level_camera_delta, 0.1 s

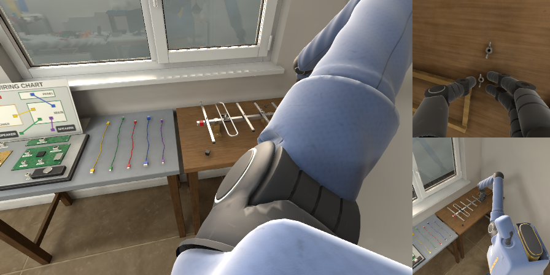R 513 626 865, 23 97 8, -93 24 -27, 21, tips 0 -23 176, 15 21 178, -15 21 178. Base. Head -63 40. Camera 653, 0 64 76, 100 0 0

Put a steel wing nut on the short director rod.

R501504500500500500491t500504500i500496500m500495500 B500500500
